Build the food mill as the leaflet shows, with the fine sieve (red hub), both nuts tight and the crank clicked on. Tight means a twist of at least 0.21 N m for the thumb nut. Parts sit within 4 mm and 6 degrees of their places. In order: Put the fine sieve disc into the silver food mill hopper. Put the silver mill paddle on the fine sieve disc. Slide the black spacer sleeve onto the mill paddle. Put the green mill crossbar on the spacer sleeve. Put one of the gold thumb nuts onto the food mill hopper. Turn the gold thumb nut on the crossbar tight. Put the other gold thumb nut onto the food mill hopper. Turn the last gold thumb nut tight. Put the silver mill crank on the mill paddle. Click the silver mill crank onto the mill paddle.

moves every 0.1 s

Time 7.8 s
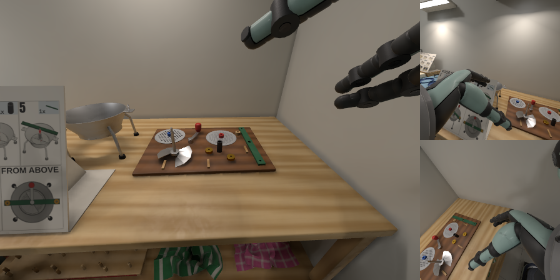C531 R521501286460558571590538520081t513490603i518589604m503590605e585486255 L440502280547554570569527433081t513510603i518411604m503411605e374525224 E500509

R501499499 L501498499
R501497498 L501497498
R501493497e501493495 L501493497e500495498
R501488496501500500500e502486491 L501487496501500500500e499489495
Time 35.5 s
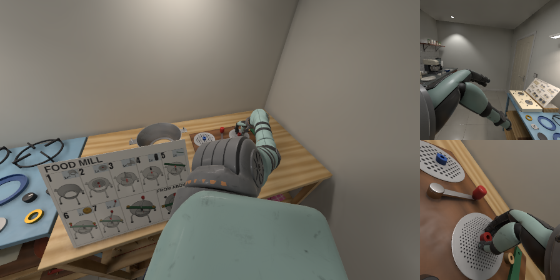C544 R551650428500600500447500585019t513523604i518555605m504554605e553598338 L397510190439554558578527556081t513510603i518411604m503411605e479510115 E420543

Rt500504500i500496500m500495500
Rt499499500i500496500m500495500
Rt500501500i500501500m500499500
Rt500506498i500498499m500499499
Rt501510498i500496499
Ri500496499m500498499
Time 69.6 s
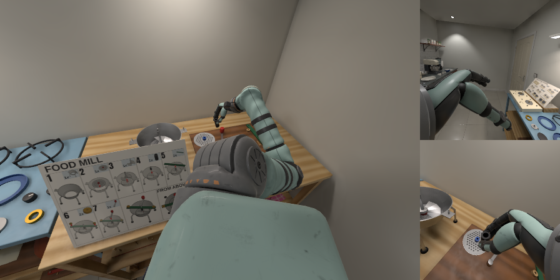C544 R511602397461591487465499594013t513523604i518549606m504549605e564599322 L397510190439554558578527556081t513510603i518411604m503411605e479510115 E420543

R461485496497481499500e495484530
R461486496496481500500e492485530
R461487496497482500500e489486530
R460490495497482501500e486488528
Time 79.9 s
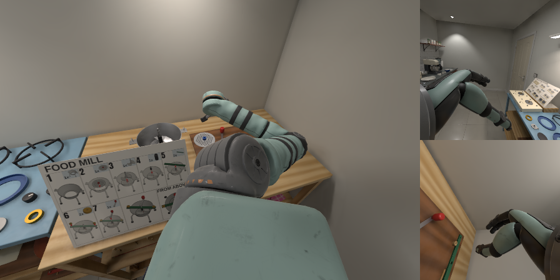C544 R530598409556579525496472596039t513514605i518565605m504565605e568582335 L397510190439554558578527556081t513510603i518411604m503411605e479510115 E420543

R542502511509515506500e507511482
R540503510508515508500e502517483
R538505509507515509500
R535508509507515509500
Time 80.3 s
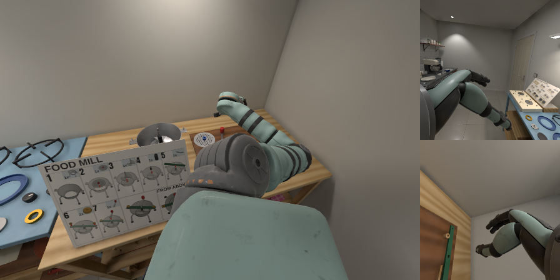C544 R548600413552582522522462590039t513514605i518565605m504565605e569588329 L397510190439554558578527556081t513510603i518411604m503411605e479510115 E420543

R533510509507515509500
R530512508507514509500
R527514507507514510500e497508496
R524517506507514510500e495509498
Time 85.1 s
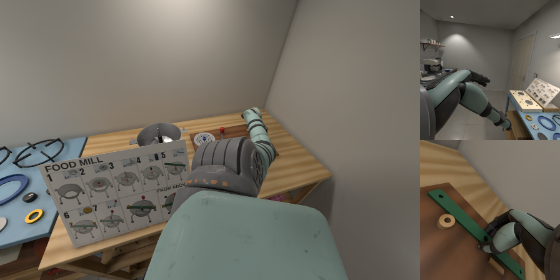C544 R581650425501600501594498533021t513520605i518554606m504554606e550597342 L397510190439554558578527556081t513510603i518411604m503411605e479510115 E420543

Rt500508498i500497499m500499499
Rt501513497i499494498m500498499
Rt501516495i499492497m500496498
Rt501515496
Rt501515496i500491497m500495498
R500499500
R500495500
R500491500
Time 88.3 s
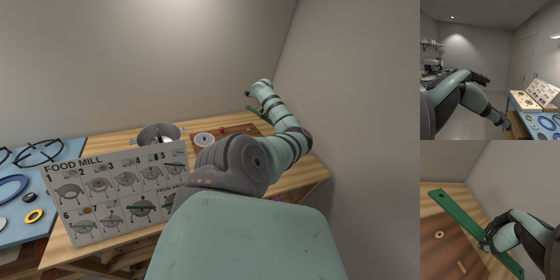C544 R576611423501600501582498557019t513522604i518553605m503554605e568578337 L397510190439554558578527556081t513510603i518411604m503411605e479510115 E420543

R461469489500481500500e499515492
R454478487499482500500
R450484486499482500500
R448488485499483501500
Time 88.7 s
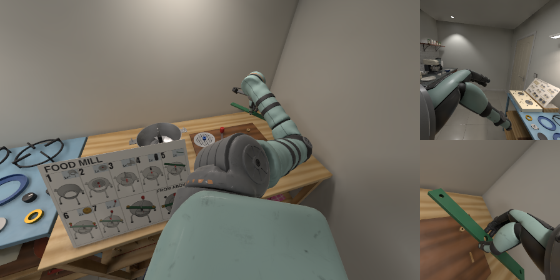C544 R557603418501600501564498577019t513522604i518553605m503554605e569582334 L397510190439554558578527556081t513510603i518411604m503411605e479510115 E420543

R447490485499484501500
R446493485499484501500
R446495485499484501500
R446496485499485501500
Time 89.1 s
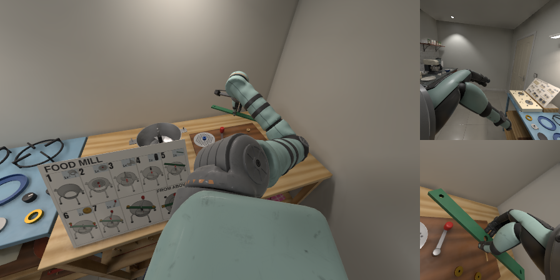C544 R534600411501600501544499590019t513522604i518553605m503554605e567583335 L397510190439554558578527556081t513510603i518411604m503411605e479510115 E420543

R446497485499485501500
R446497485500485501500
R446497485500485501500e486501515
R447498485499486501500e484500517
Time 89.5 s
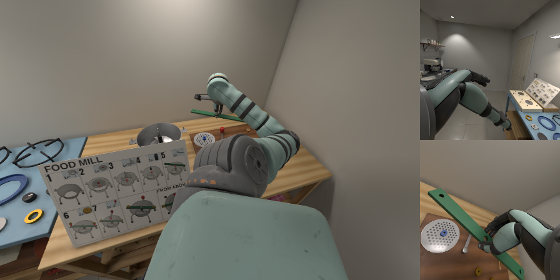C544 R511600405500600501523499597019t513522604i518553605m503554605e563583340 L397510190439554558578527556081t513510603i518411604m503411605e479510115 E420543

R447498485499486501500e483498518
R446497485500485501500e481497519
R446497484500485501500e479496520
R447497484500485501500e475495521
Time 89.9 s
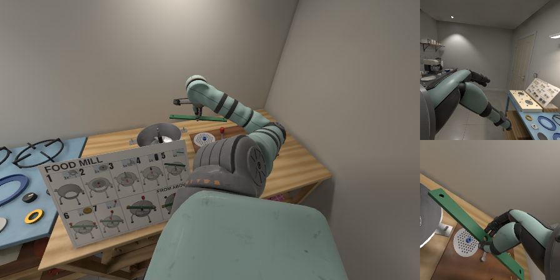C544 R491600399500600501505499600019t513522604i518553605m503554605e555582348 L397510190439554558578527556081t513510603i518411604m503411605e479510115 E420543

R447497484500485501500e474494521
R447497485500485501500e472495520
R447498485499485501500e470496519
R447498485500485501500e467495518
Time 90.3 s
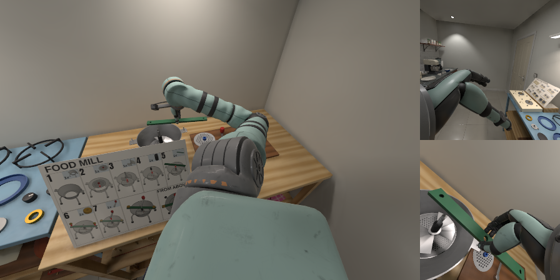C544 R466600392500600501479499598019t513522604i518553605m503554605e543579357 L397510190439554558578527556081t513510603i518411604m503411605e479510115 E420543

R449499485500485501500
R454500486500487501500
R464503489500490501500
R475505492500494502500
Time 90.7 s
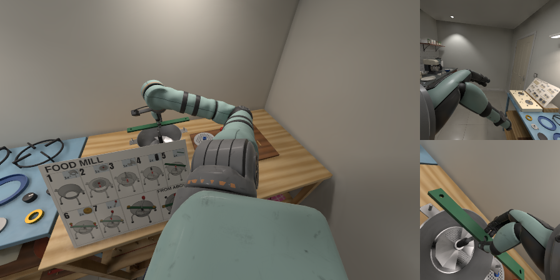C544 R448602387500600501463499593019t513522604i518553605m503554605e531577363 L397510190439555558578527556081t513510603i518411604m503411605e479510115 E420543

R487503495500497502500
hold
hold
hold
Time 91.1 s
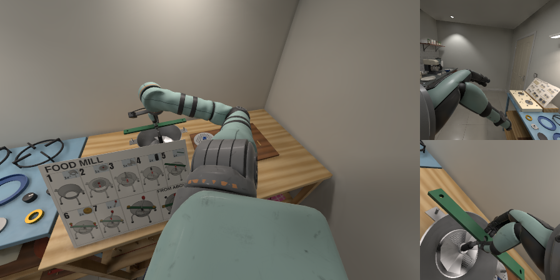C544 R446603387499600501462499592019t513522604i518553605m503554605e528577364 L397510190439554558578527556081t513510603i518411604m503411605e479510115 E420543

hold
hold
hold
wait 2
R501503500
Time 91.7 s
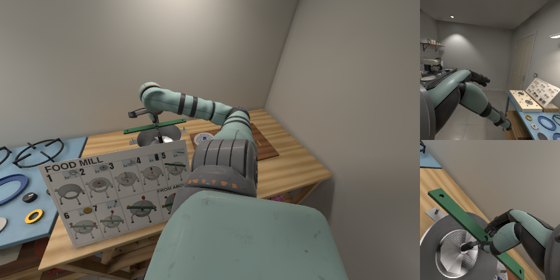C544 R446603387498600501462499592019t513522604i518553605m503554605e528578363 L397510190439554558578527556081t513510603i518411604m503411605e479510115 E420543

R501508500501500499500
R501510500
R501510499
R501509499
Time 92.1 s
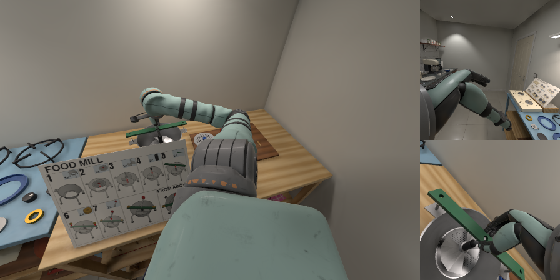C544 R446608387499600502462498592019t513522604i518553605m503554605e529580362 L397510190439554558578527556081t513510603i518411604m503411605e479510115 E420543

R500508499
R500507500
R500504500
R500501499
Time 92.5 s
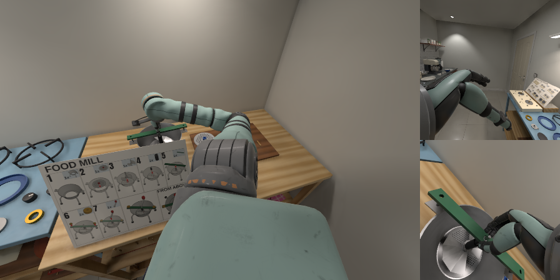C544 R446611387499600502462498592019t513522604i518553605m503554605e529582362 L397510190439554558578527556081t513510603i518411604m503411605e479510115 E420543

hold
hold
R501498499
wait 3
R500500499
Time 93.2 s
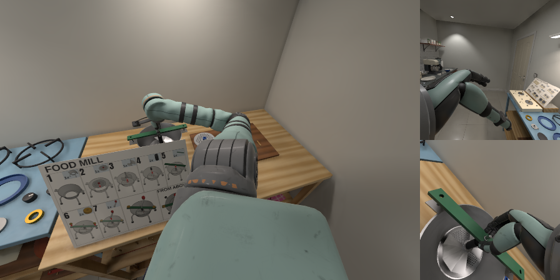C544 R446612387499600502462498592019t513522604i518553605m503554605e529582361 L397510190439554558578527556081t513510603i518411604m503411605e479510115 E420543

R500502499
R500503499
R501502499
R501500499
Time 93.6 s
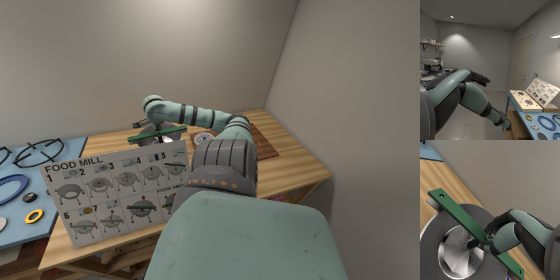C544 R446614387499600502462498592019t513522604i518553605m503554605e529583361 L397510190439554558578527556081t513510603i518411604m503411605e479510115 E420543

hold
hold
R500502499
R500506499
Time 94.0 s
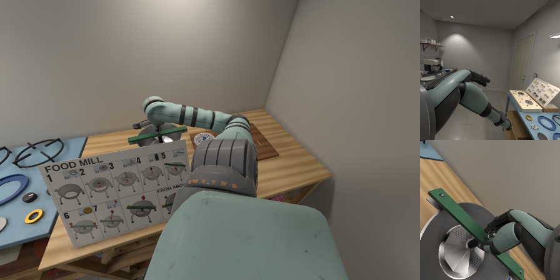C544 R446615387499600502462498592019t513522604i518553605m503554605e529584361 L397510190439554558578527556081t513510603i518411604m503411605e479510115 E420543

R501507500
R501505500
hold
hold
R500499499t500511498i499493498m501496499
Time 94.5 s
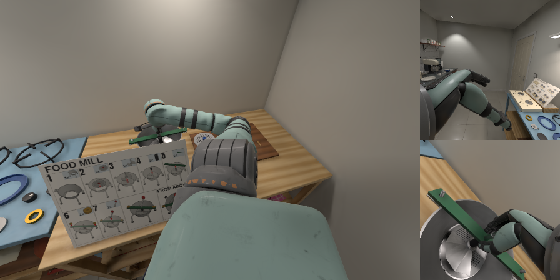C544 R446617387499600502462498592019t513522605i518553605m503554605e530585360 L397510190439554558578527556081t513510603i518411604m503411605e479510115 E420543

Rt500504499i500498499m500499499
Rt500499500i500501500m500501500
Rt500499500i500501500
Rt500498500i500502500m500502500
Rt500498500i500502500m500503500
Rt500495500i500506500m500506500
Rt500493500i500509500m500509500
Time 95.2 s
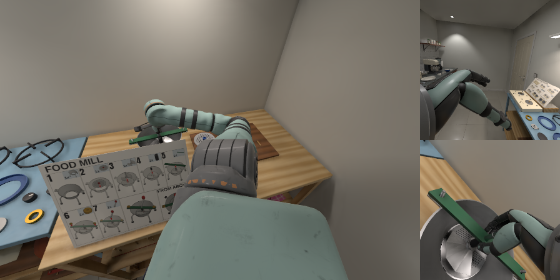C544 R446617387499600502462498592027t513518605i518558605m503558605e530585360 L397510190439554558578527556081t513510603i518411604m503411605e479510115 E420543

Ri500508500
hold
Rt500499500
hold
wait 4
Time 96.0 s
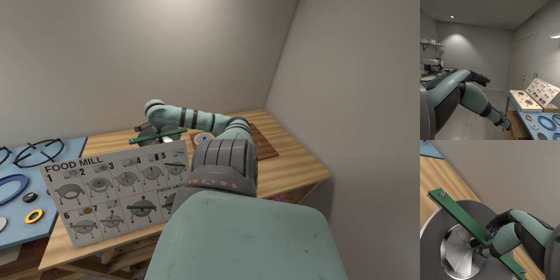C544 R446617387499600502462498592040t513513605i518566605m503566605e530585360 L397510190439554558578527556081t513510603i518411604m503411605e479510115 E420543

R500496499
R501489499
R502481500501500501500e501496502
R505470500502501504500e505494501
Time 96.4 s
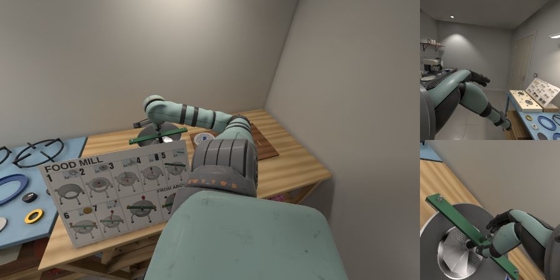C544 R447612387498600503462497592040t513513605i518566605m503566605e530584361 L397510190439554558578527556081t513510603i518411604m503411605e479510115 E420543

R509461499502502507500e511493500
R516464499504502512500
R522471500506503516500
R529479502507505516500
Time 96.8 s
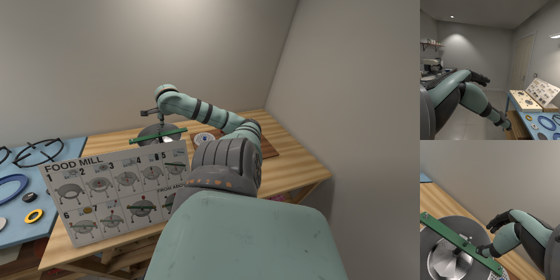C544 R454597388478597510468483593040t513513605i518566605m503566605e539585357 L397510190439554558578527556081t513510603i518411604m503411605e479510115 E420543

R536487504509506515500
R544493507511507514500
R550497509512508513500
R553500509512508511500
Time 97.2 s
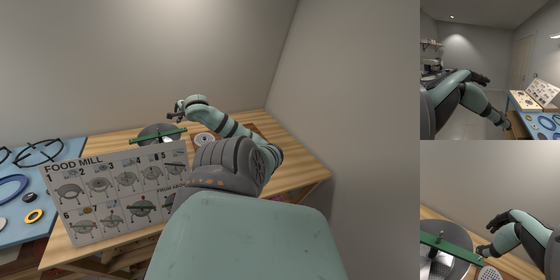C544 R473595392461588527483464592040t513513605i518566605m503566605e555596338 L397510190439554558578527556081t513510603i518411604m503411605e479510115 E420543

R554502509512508509500
R555503508511508507500
R554504507509508505500e524502446
R554505506507508502500e520495453
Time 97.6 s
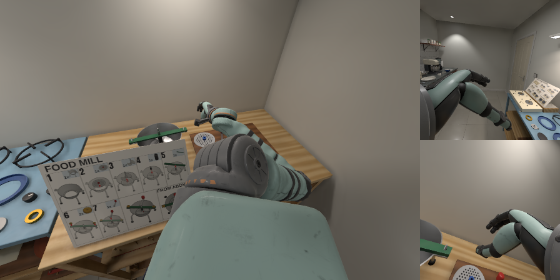C544 R496596396457579544497450587040t513513605i518566605m503566605e568600314 L397510190439554558578527556081t513510603i518411604m503411605e479510115 E420543

R553506504504509500500e517492459
R552506501502509498500
R552506499500508495500
R551508498497509492500
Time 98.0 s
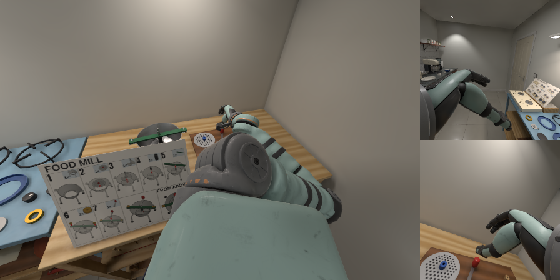C544 R520599396467580551506448585040t513513605i518566605m503566605e575594297 L397510190439554558578527556081t513510603i518411604m503411605e479510115 E420543

R549511497495510490500
R545520497493510489500
R539529498491510489500
R532538499489510490500
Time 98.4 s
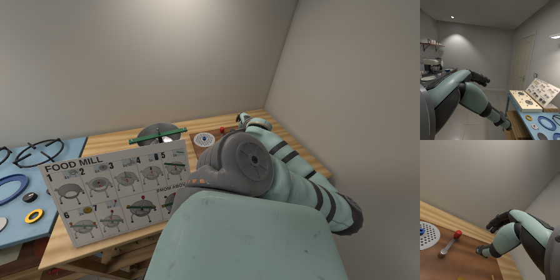C544 R540610395487589544511457590040t513513605i518566605m503566605e578589290 L397510190439554558578527556081t513510603i518411604m503411605e479510116 E420543

R525543501488510491500
R518547501488510491500
R514547501488509492500e491514511
R509540501489507493500
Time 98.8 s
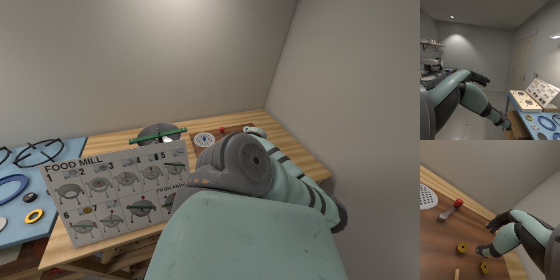C544 R549631394503596528519471594040t513513605i518566605m503566605e575594292 L397510190439554558578527556081t513510603i518411604m503411605e479510115 E420543

R504530501492505495500
R501516501496503497500
R500504501
R499499500
hold
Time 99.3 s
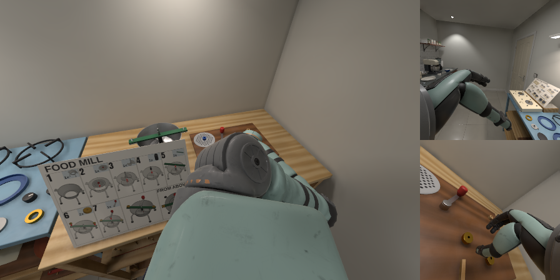C544 R550638395508597523522476594040t513513605i518566605m503566605e573598295 L397510190439554558578527556081t513510603i518411604m503411605e479510115 E420543

hold
hold
R498499501
hold
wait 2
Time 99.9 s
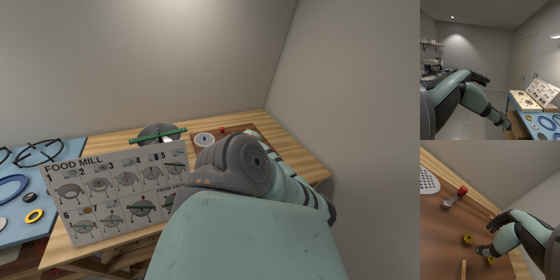C544 R550638395508597523522476594040t513513605i518566605m503566605e573598295 L397510190439554558578527556081t513510603i518411604m503411605e479510115 E420543

R497502503495500501500
R495507506491500503500
R494512509489500504500
R493515510488500504500
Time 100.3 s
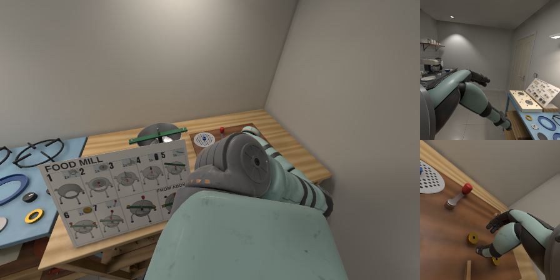C544 R548641397504599512523487597040t513513605i518566605m503566605e573597302 L397510190439554558578527556081t513510603i518411604m503411605e479510115 E420543

R494516508490500503500
R495515505493500503500
R497512502496500502500
R498510500498500500500
